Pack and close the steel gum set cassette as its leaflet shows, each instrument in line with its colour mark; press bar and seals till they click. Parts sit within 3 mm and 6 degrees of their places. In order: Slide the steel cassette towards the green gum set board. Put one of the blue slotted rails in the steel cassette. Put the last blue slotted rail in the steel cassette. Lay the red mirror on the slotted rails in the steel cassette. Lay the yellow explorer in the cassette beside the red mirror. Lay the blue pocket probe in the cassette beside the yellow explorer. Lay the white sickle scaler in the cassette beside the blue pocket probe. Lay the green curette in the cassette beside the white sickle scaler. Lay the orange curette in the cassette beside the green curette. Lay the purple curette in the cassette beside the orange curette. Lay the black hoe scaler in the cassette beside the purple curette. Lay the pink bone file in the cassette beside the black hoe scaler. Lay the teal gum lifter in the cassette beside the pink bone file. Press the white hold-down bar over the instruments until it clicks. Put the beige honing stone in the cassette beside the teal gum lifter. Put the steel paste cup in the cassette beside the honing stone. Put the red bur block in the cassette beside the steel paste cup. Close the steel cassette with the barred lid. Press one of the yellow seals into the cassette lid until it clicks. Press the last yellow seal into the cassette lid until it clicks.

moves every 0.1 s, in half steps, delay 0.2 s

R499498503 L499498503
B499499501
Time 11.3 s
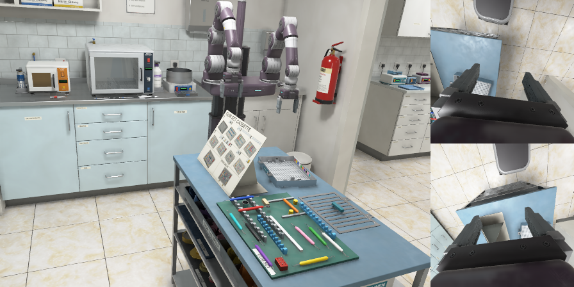C521 R530619739500600501595500532094e514508779 L612638746500600500595500532094e605521781

B498496504
B496491508
L497498502 B493486511
B491481515
B489477519
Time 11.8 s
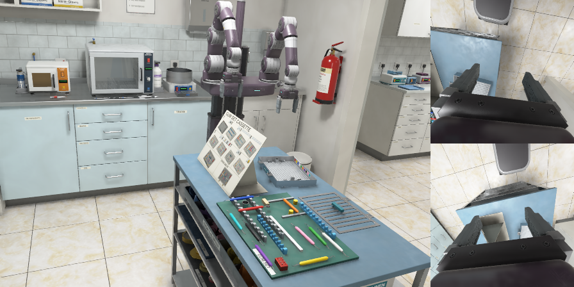C521 R529619740499600501594500534094e511507779 L611638748499600500594500534094e602521783

B487472523
B485468527
B483464530
B481460533
B480456536
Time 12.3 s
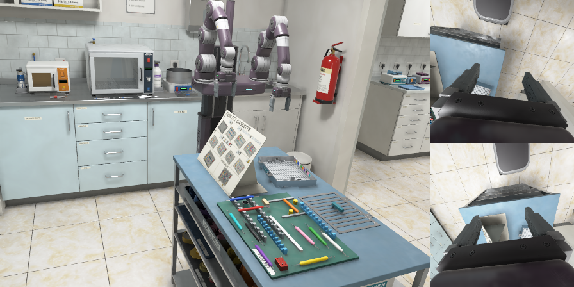C521 R519619740499600501591500542094e498508777 L600638755500600500591500542094e589521790

B479453540
B477449543
B475446545
B474443547
B473440549
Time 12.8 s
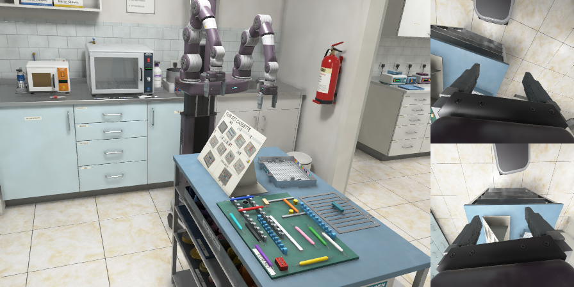C521 R502619739499600501582500557094e478508773 L579638767499600500582500557094e565521798

B472438551
B472436553
B471434555
B470432556
B470431557
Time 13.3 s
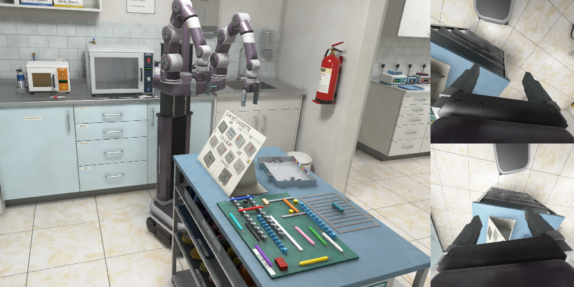C521 R483619733499600501570500572094e452508762 L553638776500600500570500572094e533521804

B470431557
B469430558
B469430558
B470430557
B470431557
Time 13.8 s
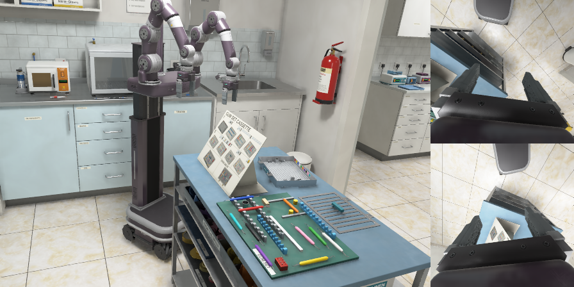C521 R463619723499600500553500585094e427508745 L522638780500600500553500585094e498521803

B470431557
B470432556
B471434554
B472436553
B473439551
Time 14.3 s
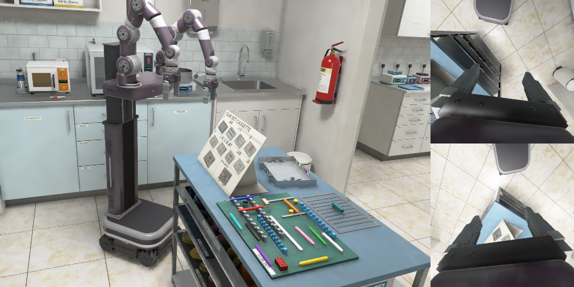C521 R446619710499600500534500594094e407508723 L492638777500600500534500594094e463521795

B473440549
B474443547
B476446545
B477449542
B478453539
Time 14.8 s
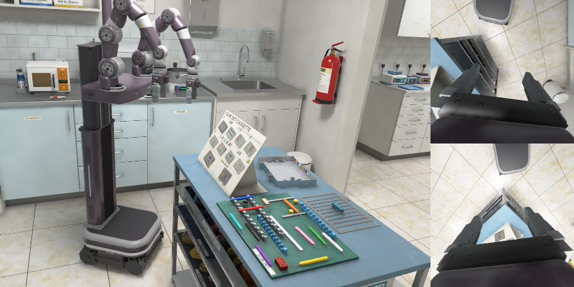C521 R435619697499600500519500598094e393508702 L470638771500600500519500598094e436521782

B480457536
B482460533
B483464530
B485468527
B487473523
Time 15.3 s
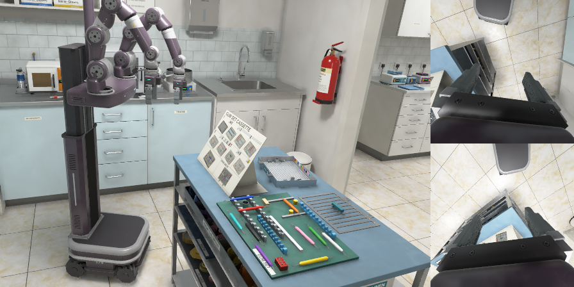C521 R428619685499600500506500600094e386508685 L453638763500600500506500600094e418521770

B489477519
B491482515
B493486512
B496491508
B498496504
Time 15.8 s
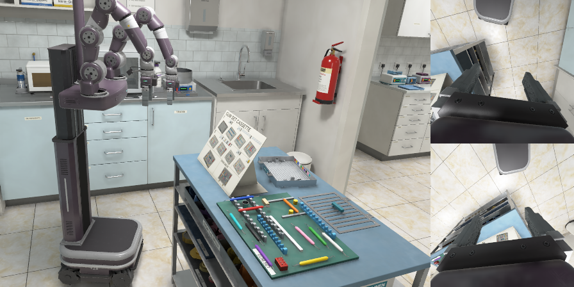C521 R425619679499600500499500600094e383508676 L445638759500600500499500600094e409521763

B499498502
B497496506
B494491512
B491487518
B488482523
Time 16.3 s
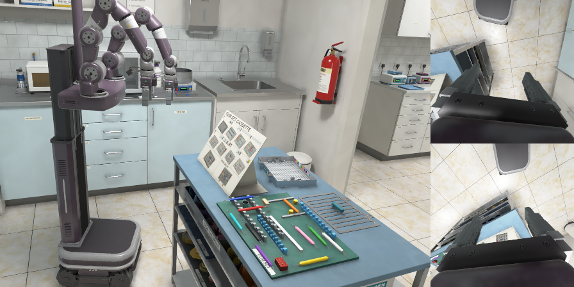C521 R425619679499600500497500600094e382508673 L443638759499600500496500600094e406521762

B486478529
B483474535
B481470540
B479466545
B477462550
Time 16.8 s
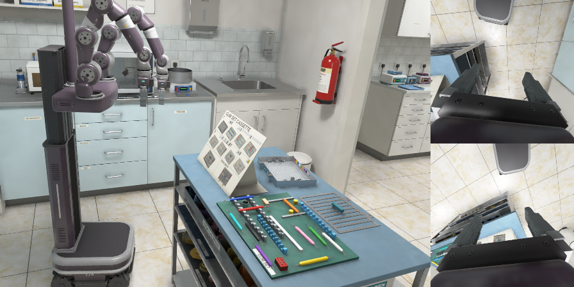C521 R422619675499600500485500599094e380508665 L430638756500600500485500599094e393521755

B474459555
B472455560
B471452563
B470449567
B468446571
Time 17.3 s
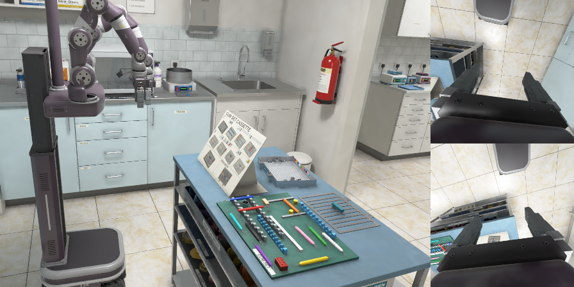C521 R417619667499600499465500594094e378508649 L408638749500600500465500594094e373521740

B467443574
B465441577
B464439580
B464438581
B463436583
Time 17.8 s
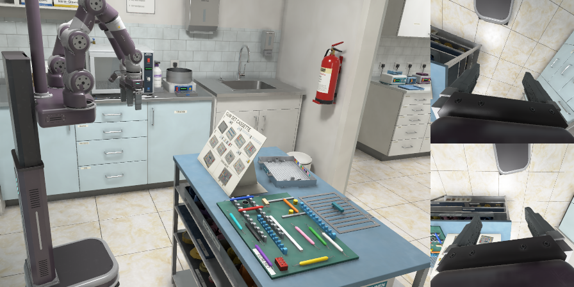C521 R413619655499600499438500579094e381508628 L380638730500600500438500578094e351521714

B462435585
B462434586
B462434586
B462434586
B462434585
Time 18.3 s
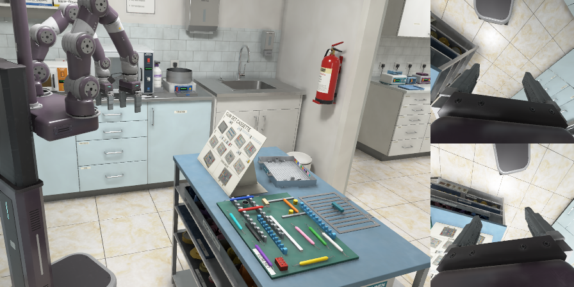C521 R413619642500600499417500555094e392508606 L358638703500600500417500555094e336521679

B462434585
B463435584
B464436583
B464438581
B465440578
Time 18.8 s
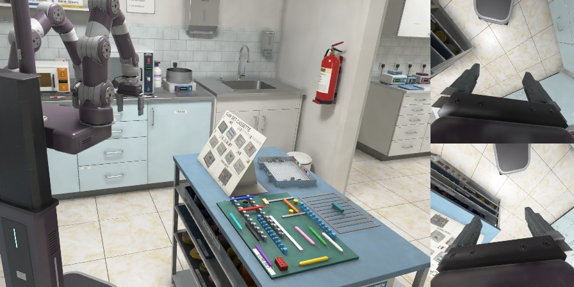C521 R418619629500600499404500527094e408508589 L347638670500600500404500527094e333521641

B466442576
B467445573
B468448569
B470450566
B472452563
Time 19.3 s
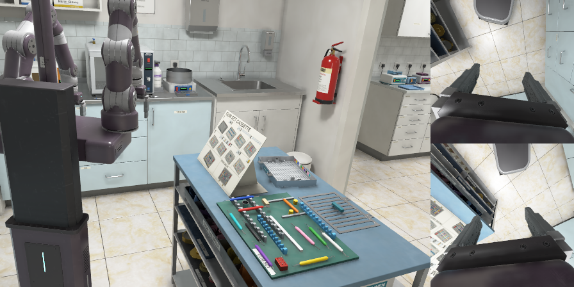C521 R424619621500600499400500503094e426508578 L345638643500600500400500502094e340521607

B474456558
B475460553
B477463548
B479467544
B482471539
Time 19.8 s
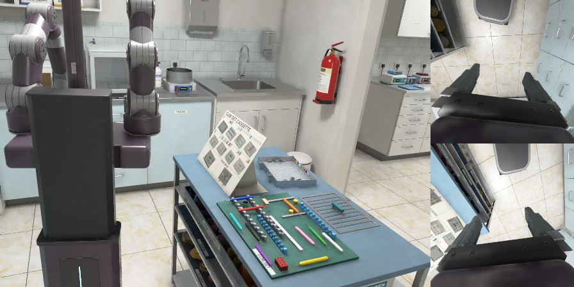C521 R431619615500600499402500482094e442508574 L349638621500600500402500481094e351521584

B484476533
B487480527
B490484522
B492488516
B495492510
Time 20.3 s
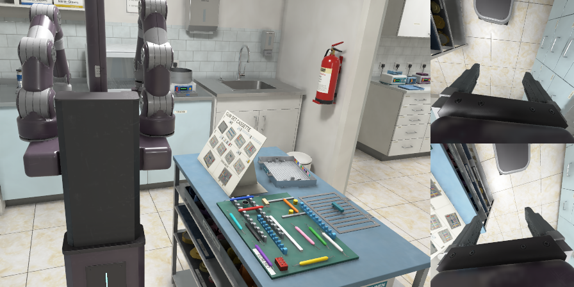C521 R435619613500600499405500470094e451508573 L354638608500600500405500469094e359521573

hold
hold
hold
hold
hold
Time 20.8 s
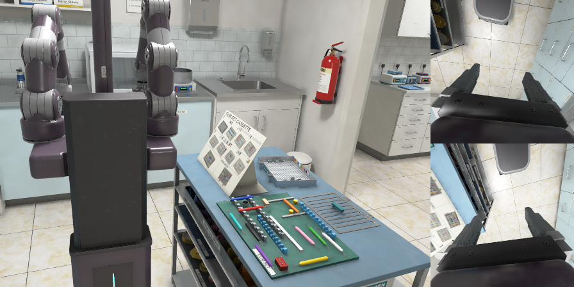C521 R436619613500600499405500469094e452508573 L354638607500600500405500468094e361521571

hold
hold
B497494501
B490483504
B482471507
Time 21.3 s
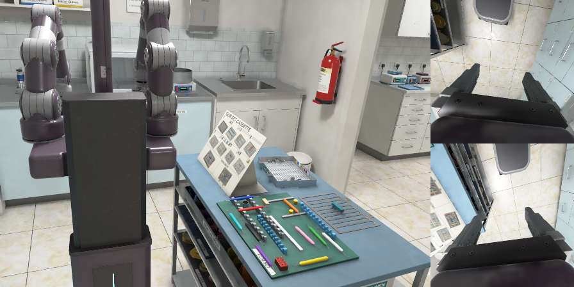C521 R436619613501600499405500468094e453508573 L354639607501600500405500468094e362521571

B476461509
B472453511
B470448512
B469447512
B471451511
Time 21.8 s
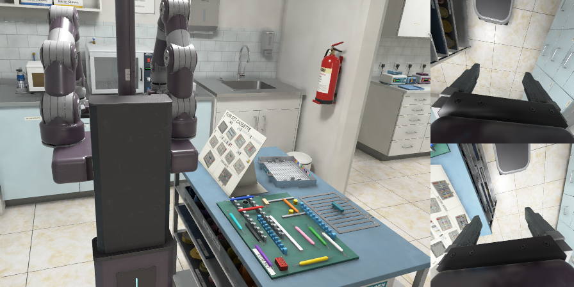C521 R461619607500600499406500465094e476507569 L379638598500600500406500465094e385521564

B475458509
B481467507
B488479505
hold
hold
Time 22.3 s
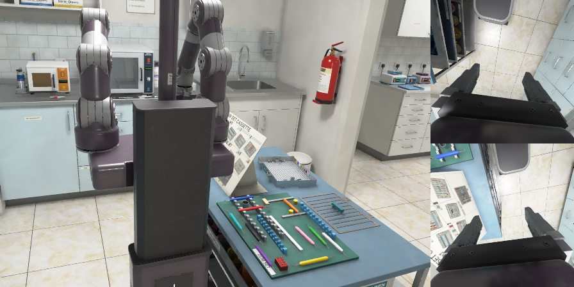C521 R480619604500600499407500462094e497508566 L398638593500600500407500462094e406521558

B500500500
R497506499 L498506501
R508518497e501518502 L508516497e501518502
R509532496e502534499 L508530497e502534499
R503538498e502542496 L503538498e501542497
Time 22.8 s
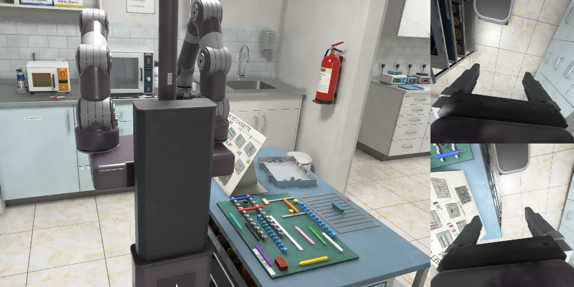C521 R478622604500600499407500462094e497509567 L397641593500600500407500462094e406523558

R497532499e501538497 L499534498e501536497
R497520499e501524497 L496520498e501522497
hold
hold
L503498498
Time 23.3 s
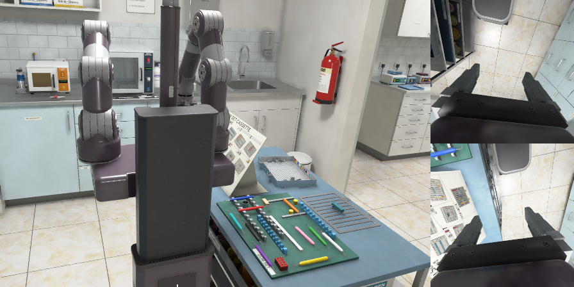C521 R478628604501600499407500462094e498517566 L397647593500600500408500462094e407530558

hold
R501498497500500500460
R509496499500498500460
R524492501500494500463
R548488504500488500500
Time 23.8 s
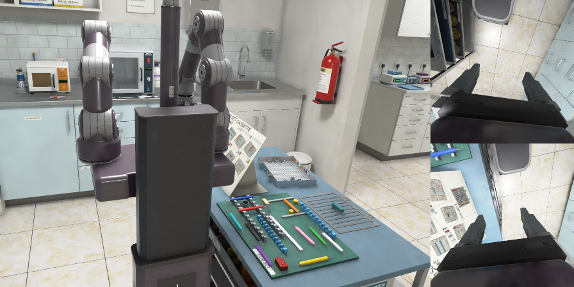C521 R479628604500600499408500462054e498516566 L397647593500600500408500462094e407530558

R572484508500484500500
R592478509502478499500
R605476510501474497500
R610474511501474497500
R611474513501474497500
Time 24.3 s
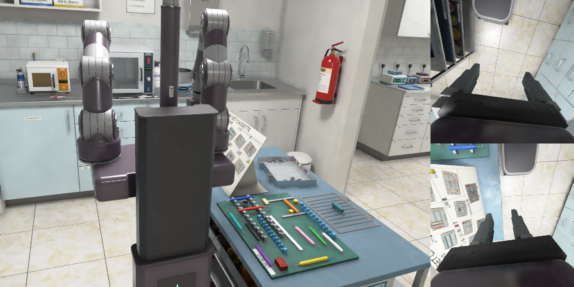C521 R498624607499600499415499447040e504515561 L397647593500600500408500462094e407530558

R613474512499472496500
R613474512499472496500
R613476512501474494500
R613480512501474494500
R613484512499472496500
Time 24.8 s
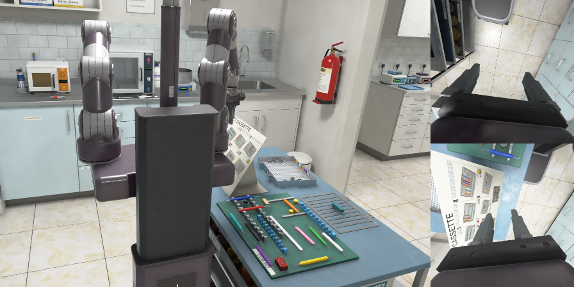C521 R530617612499600500432499426040e510515562 L397647593500600500408500462094e407530558

R615486511499472496500
R616488512501474497500
R613492512501474497500
R613498512499472496500
R613504512499472496500
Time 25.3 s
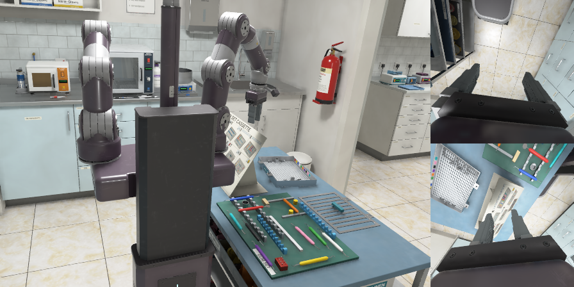C521 R556614616498600500450499413040e522518571 L397647593500600500408500462094e407530558

R609518512501474497500
R603538511501474497500
R592558509501472497500
R579574508501472497500
R567588507501474497500
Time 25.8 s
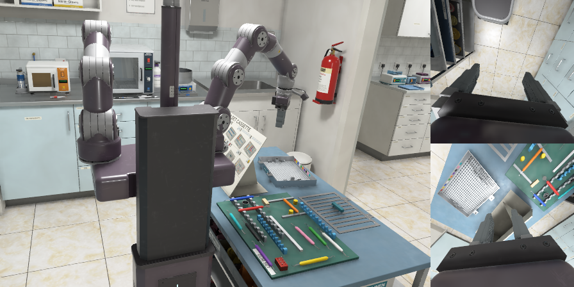C521 R586624620498600499476499403040e540528581 L397647593500600500407500462094e407530558

R551598505502474496500
R540602502502472496500
R535604503501472497500
R533606502501474497500
R531608504502474496500
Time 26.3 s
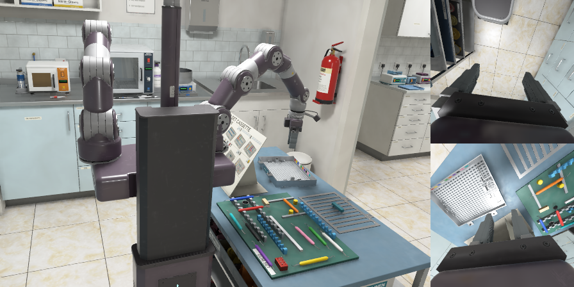C521 R598647622499600499498499400040e556546589 L397647593500600500408500462094e406530558

R527602501503474498500
R522590500502478499500
R514570500501486497500
R507548500501492497500
R502526499
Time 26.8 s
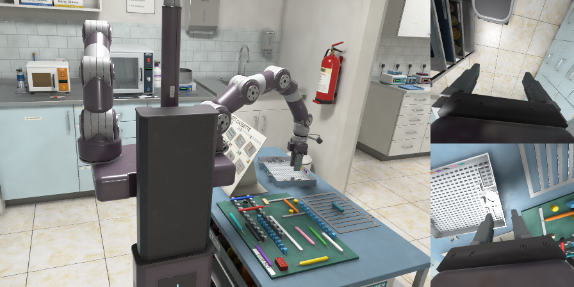C521 R605673623499600499519499402040e565565594 L397647593500600500408500462094e406530558

hold
hold
hold
R499500498
hold
hold
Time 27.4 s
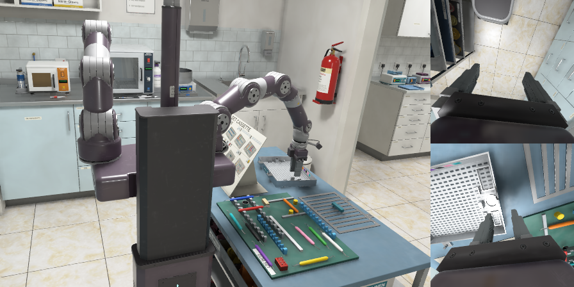C521 R605676623500600500519500402040e566568594 L397647593500600500408500462094e406530558

hold
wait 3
R498496497
R497494495
hold
hold
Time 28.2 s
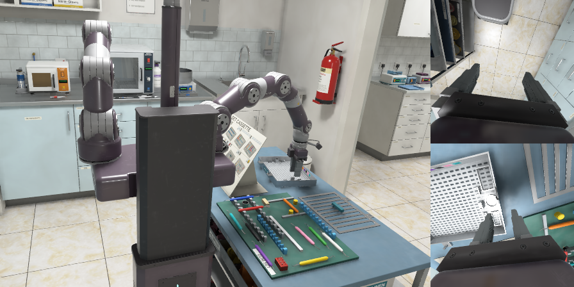C521 R605676622500600500519500402040e566568594 L397647593500600500408500462094e406530558

hold
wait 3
R494504499500500500474
R490510499
R487516502
R487520502499500498500
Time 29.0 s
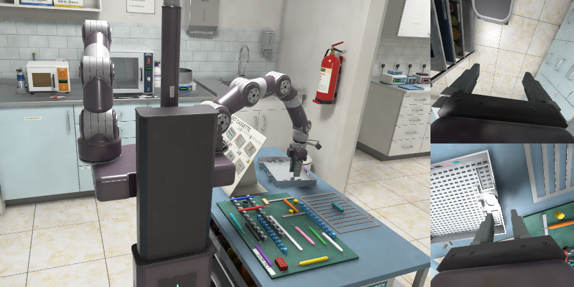C521 R604677623500600500519500402014e566568595 L397647593500600500408500462094e406530558

R490526499
R494530499
R497526499
R498520497
R499514496
